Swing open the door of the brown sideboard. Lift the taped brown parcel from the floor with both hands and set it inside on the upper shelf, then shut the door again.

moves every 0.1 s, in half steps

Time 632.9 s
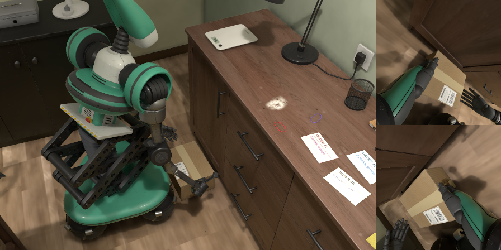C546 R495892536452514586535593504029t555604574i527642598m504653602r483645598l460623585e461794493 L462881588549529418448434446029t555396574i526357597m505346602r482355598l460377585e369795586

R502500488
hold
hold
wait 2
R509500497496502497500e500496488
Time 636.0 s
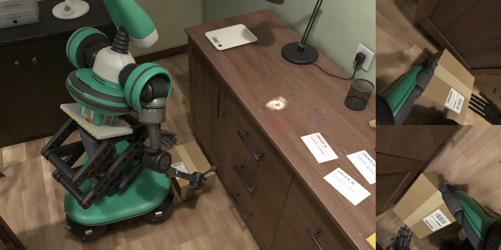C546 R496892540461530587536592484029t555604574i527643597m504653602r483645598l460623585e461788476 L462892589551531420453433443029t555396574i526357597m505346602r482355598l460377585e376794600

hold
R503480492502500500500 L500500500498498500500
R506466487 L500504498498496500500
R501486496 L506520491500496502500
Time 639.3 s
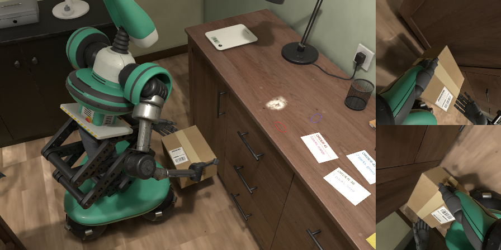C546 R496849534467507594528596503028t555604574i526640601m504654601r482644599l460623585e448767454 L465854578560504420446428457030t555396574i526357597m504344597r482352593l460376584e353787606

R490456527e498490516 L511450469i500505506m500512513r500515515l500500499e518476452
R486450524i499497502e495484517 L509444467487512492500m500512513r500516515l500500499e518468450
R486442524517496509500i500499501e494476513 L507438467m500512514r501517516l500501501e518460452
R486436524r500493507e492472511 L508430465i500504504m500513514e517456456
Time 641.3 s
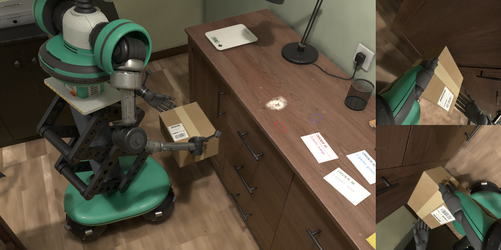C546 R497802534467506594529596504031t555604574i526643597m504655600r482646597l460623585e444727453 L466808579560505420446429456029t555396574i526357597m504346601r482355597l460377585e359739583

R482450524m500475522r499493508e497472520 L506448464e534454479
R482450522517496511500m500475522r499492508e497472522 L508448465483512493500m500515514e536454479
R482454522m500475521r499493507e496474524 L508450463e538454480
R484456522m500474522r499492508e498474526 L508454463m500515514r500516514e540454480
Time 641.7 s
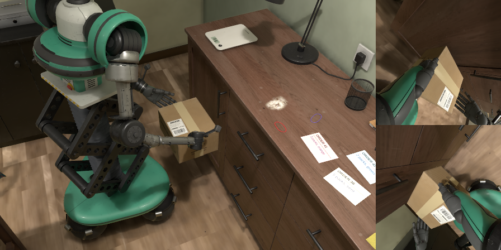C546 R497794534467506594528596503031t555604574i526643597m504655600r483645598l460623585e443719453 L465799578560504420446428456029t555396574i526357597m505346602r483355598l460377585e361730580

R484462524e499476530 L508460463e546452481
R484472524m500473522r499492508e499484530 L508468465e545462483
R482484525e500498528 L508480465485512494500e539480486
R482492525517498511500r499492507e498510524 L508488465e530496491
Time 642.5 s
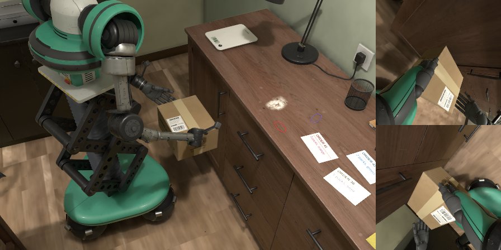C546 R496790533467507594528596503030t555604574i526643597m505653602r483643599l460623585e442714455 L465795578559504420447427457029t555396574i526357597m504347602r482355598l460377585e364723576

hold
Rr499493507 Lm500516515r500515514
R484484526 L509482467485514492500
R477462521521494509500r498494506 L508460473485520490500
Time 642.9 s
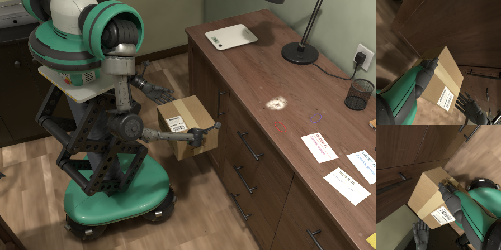C546 R496789533467507594528596503029t555604574i526643597m505653602r483643599l460623585e442714455 L465795578559504419446427457030t555396574i526357597m504346601r482355597l460377585e364723576

R471436516525492510500r498495506 L509434481485528490500
R468410513527492510500m499475521r498495505 L508408487485536490500
R472394512529492511500r498496504 L508392487487538490500r501516515
R476386508529492511500m500474521r499496504 L506386485487538490500m501518517
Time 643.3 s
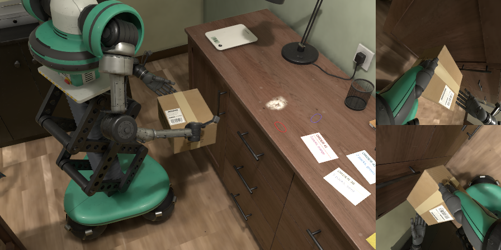C546 R493775531465502594527596508030t555604574i526643597m503654601r481643600l460623585e437709447 L465780580548504412440429464030t555396574i526357597m503346601r482355598l460377585e358722582

R483384507531492511500r499497503 L505384481487534492500
R487384508531492511500m502474522r500498502 L506384477487532494500
R489382508531494511500m503473522 L504384474489532494500
R491382509529494511500r501499501 L502386472489532494500m502518516
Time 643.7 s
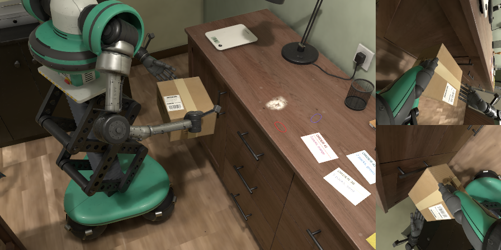C546 R492754529463495593524596515030t555604574i526644597m502655601r481642601l460623585e434702440 L465759582535506406435430471030t555396574i526357597m503346601r481357600l460377585e354719590

R491382509529492511500r501500500 L500384472489530494500r502513511
R493382507531492511500m504472522r501501499 L499386469488526496500m503518516
R493382507531492511500r501501499 L499384469487524494500m504518516r503512510
R493380507529492509500m505471523r501501499 L499386469485522494500r503510508
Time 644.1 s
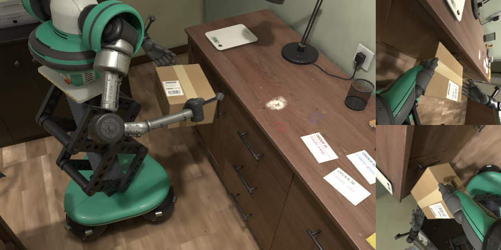C546 R492732526462488592521595521031t555604574i526644597m503655600r482643600l460623585e432696435 L464737582526509404433430476029t555396574i526357597m502347602r481360603l460377585e352716597

R491380509529492509500r501501498 L499384469483520493500m505517516
R493382507529492509500m504470523r500502498 L499384467483520495500m506517516r503509507e522490526
R493382507529492511500 L503384468r503508506
R497380508529492509500 L507386467485518494500m507518517r503507506
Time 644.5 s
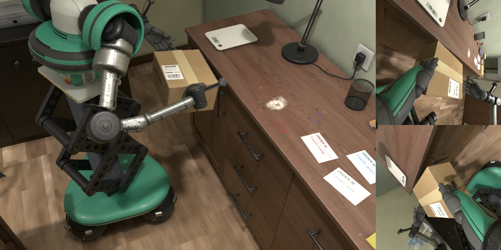C546 R493711524461483590519595526030t555604574i526644597m505653602r482645597l460623585e432691431 L463716582522508403432430479030t555396574i526356596m502346601r482361603l460377585e354713604

R501382508529494509500 L515386468485518494500i501501501m507518517r503506505
R509386507529498509500m502472522 L523388471485518494500m507518517r503505505
R517390509529502509500 L534392475m507518517r503505505
R522398512529502509500 L550402476485518494500i500502502m507519517r502505505
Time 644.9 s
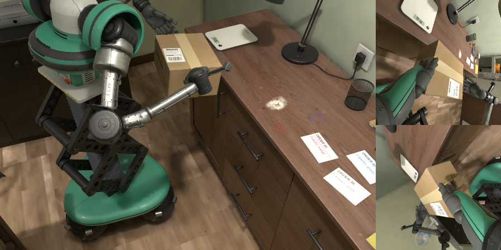C546 R497690522463477590518593531029t555604574i526644597m505652604r482645598l460623585e435690430 L467695582520508402431430480031t555396574i527355595m503345600r483359601l460377585e363709610

R530410515527502506500m502474520 L568414476i499503503r502504504
R540428516525506506500m501475520 L587430477m506520518r501503503
R548446516525510506500m501476519 L597448477m506522519r501503503
R550462516525512506500 L603466474i499503503m506523520r501503503e603456500
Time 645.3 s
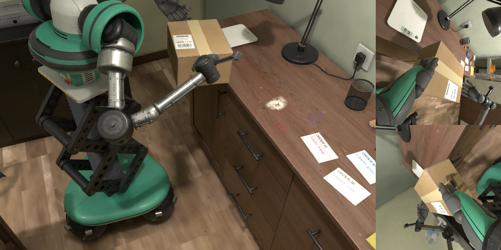C546 R506676521470474592520592533029t555604574i526644597m506652603r482645598l460623585e443690430 L483682583519508402431431481031t555396574i528356596m505344599r483356599l460377585e382702614

R554474517526512504500m501476520 L606478472488514496500i499503504r501503504e592440508
R553484521524512504500m500476520 L606490470i498503504m505523520e589438500
R551496520522512503500 L602500467490512496500m504524521r500504505
R548506520520512503500m500476520 L595512464490510496500m503524521r499504504
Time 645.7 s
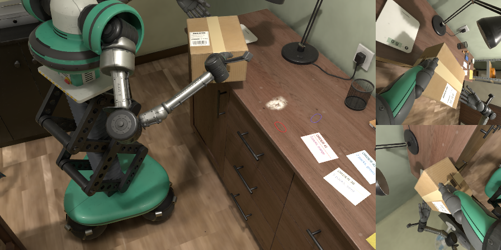C546 R519675521481471594523591533030t555604574i526644597m505654602r482645598l460623585e449690430 L505680584518509402430431480031t555396574i528356596m507344599r484354596l460377585e398690616

R542512519520512501500 L583516460490510498500m502525521r499504504
R531518519520508501500e508522515 L567522460490510498500i497503503m502525522r499505505
R519522519520506501500 L549526459492510499500r499507507e549474469
R507526519518502501500m502476519 L529530460m501526522r498507508e531480481
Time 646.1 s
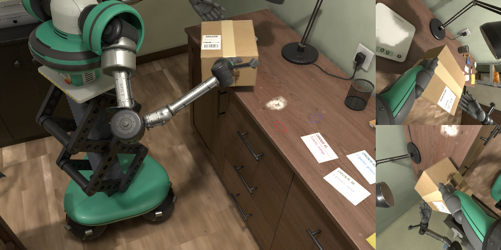C546 R528680521490470595526591532030t555604574i526644597m504654602r482645598l460623585e450691431 L520686583520512403431432477030t555396574i527357597m506344599r484353595l460377585e410683611

R497526520516500501500 L512530463490512500500m501527523e520486487
R491526519516498501500 L502530464488514502500i498503504m501527523e514494486
R491522519516498501500 L496528463488514502500m501528523r499508509
R491514519 L495518465i498502503
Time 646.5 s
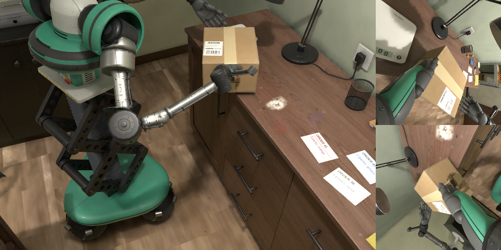C546 R528687521493472596526592529030t555604574i526644597m505653602r482645598l460623585e448691431 L522692582519514403431431477029t555396574i526357598m505346601r483354596l460377585e411681612

R491506519m501476520 L495512465488512502500
Lm501528522r499508508
L493498465i499503503
R493490519
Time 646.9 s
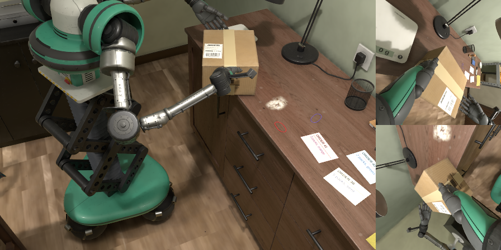C546 R528689521493472596526592529030t555604574i526644597m505654601r482645598l460623585e447692431 L522695582519515403432431476029t555396574i525358599m505347602r482355598l460377585e411681611

hold
Li500501501
R493494519 L495498465i501501500m501527521
R493500519518496499500 L495504467i501500500
R493504517516496501500 L497508469488512500500i501500500
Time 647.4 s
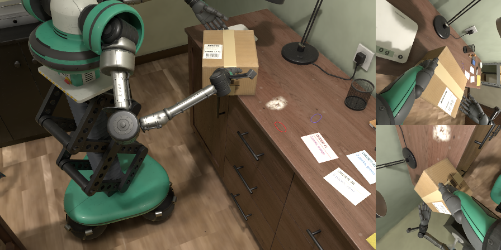C546 R528690521493472596526592529030t555604574i526644597m505654601r482645598l460623585e447692431 L522696582519515403432431476028t555396574i526358598m505347602r482356598l460377585e411682611

R494506515514496500500m500476521 L498510475490508500500
R493502507512496500500 L501506482492506499500i501500499
R492498501508496501500 L501502492494504499500i500499499m501525520
R492492497506496501500m501480515 L504498499496504497500m500523518
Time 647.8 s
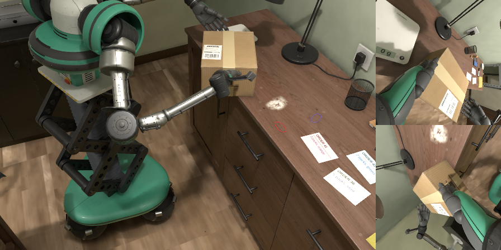C546 R527692520493474596525593526026t555604574i526644597m504646610r482645598l460623585e446691431 L522698583521517404433431473026t555396574i527358598m505352608r482360602l460377585e411682611

R495490491506498499500m501484511 L503494507496502497500i500499499m500522516
R496486485m502489507 L502490510496502497500m500520513r500497497
R495484479506500499500m502494504 L502484514496502497500m501515510r501494494
R496494485500504498500m502498502 L487490516503506496500m501509505r501494494
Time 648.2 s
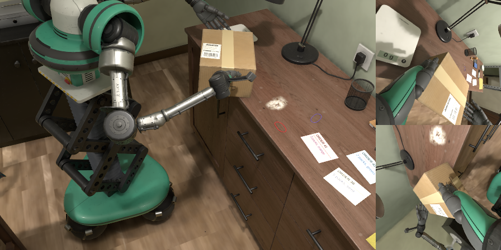C546 R527690516493475596525593526021t555604574i526644597m504636617r482645598l460623585e445691430 L523696586522517404432432472018t555396574i527357597m504369620r482359601l460377585e411680611

R497514493493512495500m501502499 L467506515509510495500m501501501
R499534504485522492500m500511491 L447520514515514494500m500491494
R500544512480526489500m499516486 L437524512520518491500m500482488
R499552516478528484500m499514487 L434526510524518492500m499483487
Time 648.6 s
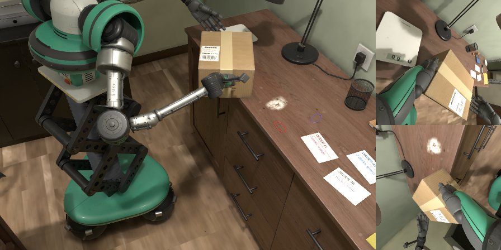C546 R527696517504484599533593514026t555604574i526644597m505645610r482645598l460623585e439689429 L514699589515526404427438472021t556396574i527357597m505362617r483356598l460377585e405684616

R497556518479528480500m499508492e462506508 L434526508524518492500m499488490e444516532
R495560517482526475500e454522519 L438526507526516492500m500494493
R493562517484522471500e452526525 L443526505526514490500m500494493
R488564514487520470500e449524528 L445526503526514490500
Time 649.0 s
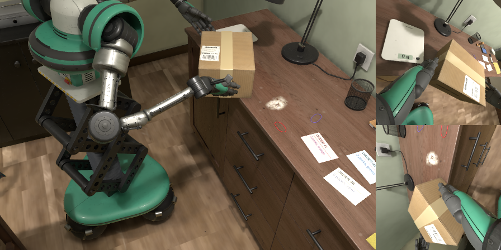C546 R527709520520494598549587495030t555604574i526644597m504653602r482645598l460623585e431692432 L502705591507542409420448470028t555396574i527357597m504350605r483356598l460377585e394687622

R484562514491516466500 L449524502526514490500
R482562513493514465500 L453526501528512492500
R482564513494510463500 L458526499528512492500
R480564513493506465500 L462526498526512492500
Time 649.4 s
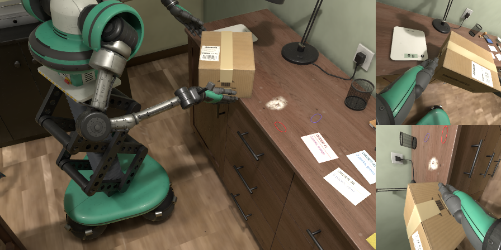C546 R525721523528492596568572486030t555604574i526644597m504653602r482645598l460623585e421697438 L492711591503558419414459468029t555396574i527357597m504347602r483356598l460377585e385688625

R480568509493504465500 L464526496526510492500
R481568507495500467500e590456443 L469524493526510492500
R481570505495492467500e617458450 L473524492526510492500
R483566505499484469500e624472473 L475528490526512492500
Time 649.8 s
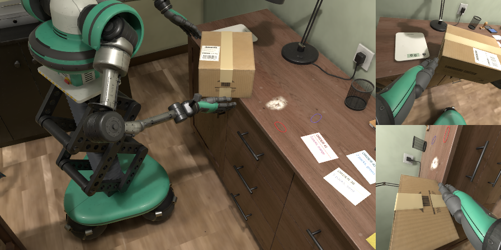C546 R521733525527489596582555483030t555604574i526644597m504653602r482645598l460623585e436690430 L486716591501570429410469468029t555396574i527357597m504347602r483356598l460377585e378689627

R485562504501476470500e616486494 L477530490526512492500
R488558502500470474500 L478530488526512492500
R490554500500466476500 L480528487528514492500
R492550501499466480500 L482528483528514492500
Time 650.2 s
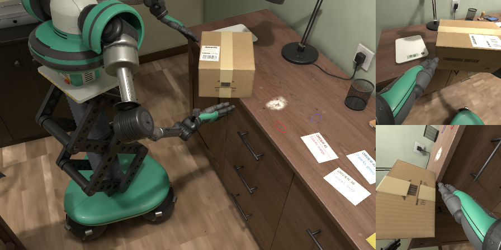C546 R517747526504486599594535501030t555604574i526643597m504653602r482645598l460623585e458688431 L480723589500583445406482472029t555396574i527357597m504347602r483356598l460377585e374690627

R494546499497464481500 L485530481526514492500
R494544497495464483500 L485532479526514492500
R494542497494462485500 L487530480526514492500
R494542497494462487500 L489530480528514492500
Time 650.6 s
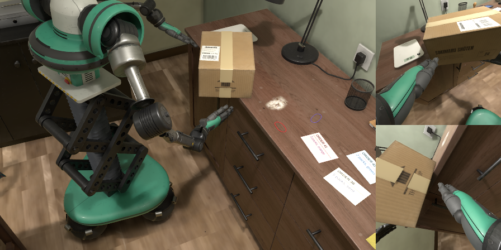C546 R514757525478489597594524524030t555604574i526643597m504653602r482645598l460623585e470691437 L478730586501592461403492478029t555396574i527357597m504347602r483356598l460377585e372691627

R496540497492462489500 L489530480528514492500
R496540497489464490500 L489530478528514492500
R496538497489464490500 L490530476526514492500
R496538497489462490500 L490532476525516494500
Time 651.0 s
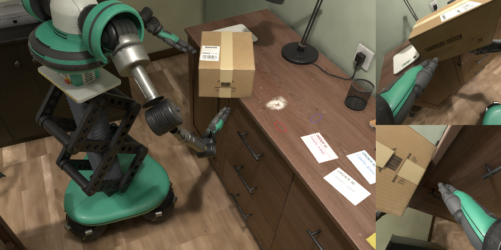C546 R513765524453497588586519547030t555604574i526643597m504653602r482645598l460623585e477695445 L476736582503598479401501487029t555396574i527357597m504347602r483356598l460377585e372693626

R496538499487462492500 L489532478527516494500
R496536499485462494500 L489532478527514494500e505506495
R496534499485464494500 L489532478527514494500
R498528500486468496500 L491526480523512494500
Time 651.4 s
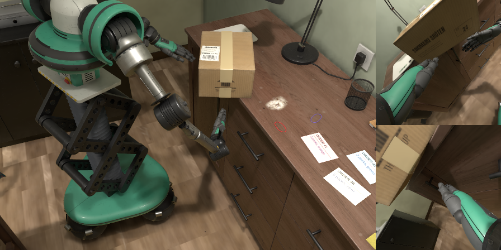C546 R511773523432507573572520566030t555604574i526643597m504653602r482645598l460623585e483699455 L474743578506600497400506498029t555396574i527357597m504347602r483356598l460377585e373695624

R498520500488476496500 L492520485519510495500
R498512500492486497500 L495512491510506498500
L499504496
R498500500500498500500
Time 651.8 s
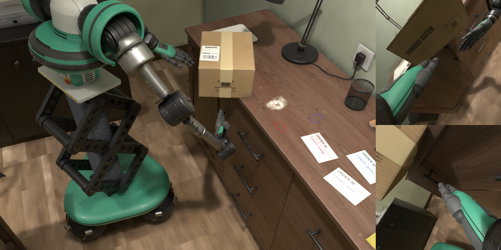C546 R511776523424512564565523573030t555604574i526643597m504653602r482645598l460623585e485700460 L473746576508599506400508504029t555396574i527357597m504347602r483356598l460377585e373696623

hold
hold
R503500523
R507500546
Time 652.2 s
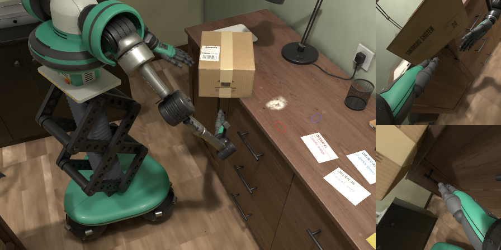C546 R511776524424512564565523573030t555604574i526643597m504653602r482645598l460623585e486700461 L473746576508600505400508504029t555396574i527357597m504347602r483356598l460377585e373696623

R508500566
R508502568500502498500
R498500562500504498500
R491500545
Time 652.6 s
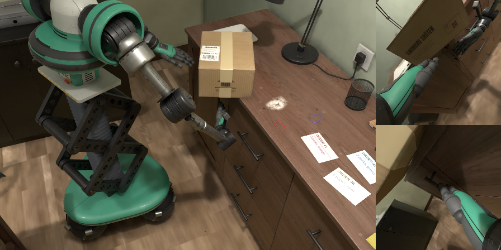C546 R512777537424512564565522572030t555604574i526643597m504653602r482645598l460623585e486702466 L473746576508600505400508504029t555396574i527357597m504347602r483356598l460377585e373696623

R478500523498502500500
R469500505
R457498493r500499501
R441498487502500502500
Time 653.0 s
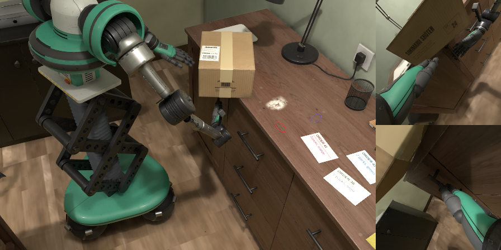C546 R508776540426513566567522571033t555604574i526646593m504656599r482649592l460623585e485701462 L473746576508600505400508504029t555396574i527357597m504347602r483356598l460377585e374696623

R419500487501504504500i501497504
R408498492502508502500i501497504m500497503r500495506
R398498494500510500500i501497504m500497503r500495506
R393500495500510500500r500495506 L500500500
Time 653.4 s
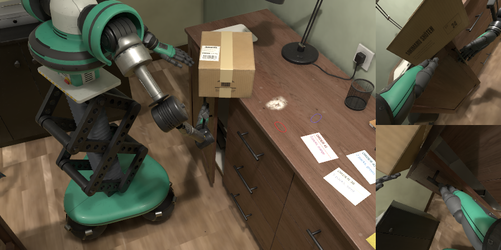C546 R491776538429513570571522567029t555604574i527643597m504652603r482645597l460623585e479698451 L473746576508600505400508504029t555396574i527357597m504347602r483356598l460377585e373696623

R393500499500510500500i500499501m500501500
R396500504502510500500i499501499m500501499r499500500
R403498509502510500500r500502497
R415498511500510502500m500501498
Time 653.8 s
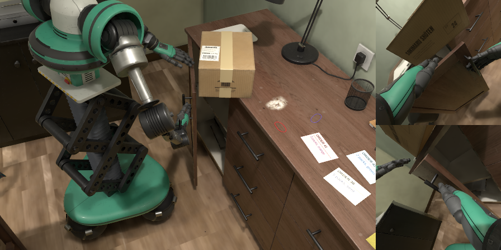C546 R470776539435512575575522562029t555604574i527643597m504651605r482643599l460623585e469698444 L473746576508600505400508504029t555396574i527357597m504347602r483356598l460377585e373696623

R431498513500508502500m500503497
R446498512i500499501r500501499
R461500506502504500500i500501499
R472502496500502500500m500502497
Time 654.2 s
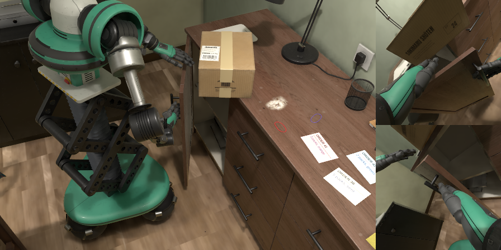C546 R459776541438512578578523559030t555604574i526643598m504654602r482645597l460623585e462700441 L473746576508600505400508504029t555396574i527357597m504347602r483356598l460377585e373696623

R480502483m500500499
R486500472m500501498
R486500461500502500500m500499501
R485500455
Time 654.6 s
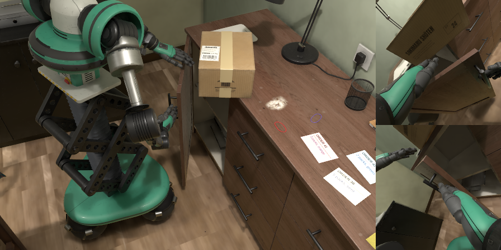C546 R455776536439512578578523558031t555604574i527644597m504654601r482645597l460623585e460698439 L473746576508600505400508504029t555396574i527357597m504347602r483356598l460377585e373696623

R479500442500500500500
R476498433
R478498436
R482498449e486484484
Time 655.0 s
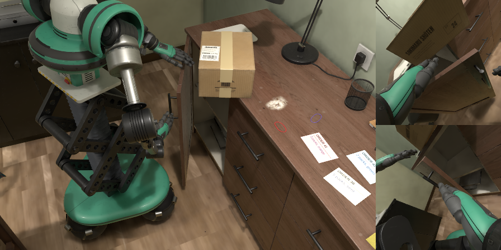C546 R451776524439512578578523558030t555604574i527644597m504653602r482645597l460623585e458693434 L473746576508600505400508504029t555396574i527357597m504347602r483356598l460377585e373696623

R491500470
hold
hold
hold
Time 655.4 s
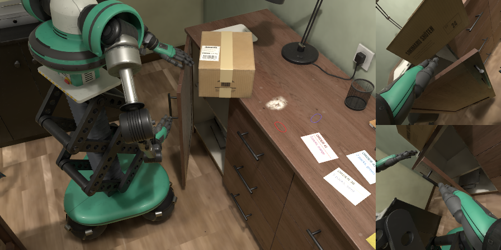C546 R450776520439512578578523558030t555604574i527644597m504653602r482645597l460623585e457692433 L473746576508600505400508504029t555396574i527357597m504347602r483356598l460377585e373696623

R506494501503502505500 L500518498504492503500
R514488500507504509500 L503538494507486505500
R526482502510508516500 L500554490509480507500
R532476503511508518500 L496554489511478506500
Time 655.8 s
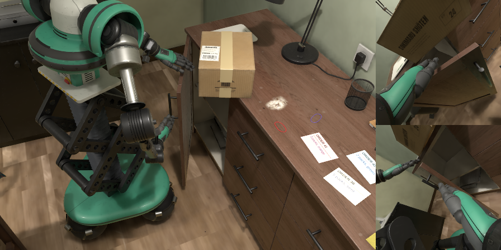C546 R454774520441504581578526556030t555604574i527644597m504653602r482645597l460623585e458693434 L473754575504599510400504494029t555396574i527357597m504347602r483356598l460377585e376700619

R534474503513508520500 L490544488509482506500
R534474501515510521500 L485530490507488505500
R532474503515510523500 L477516494
R534474503515510523500 L468510497
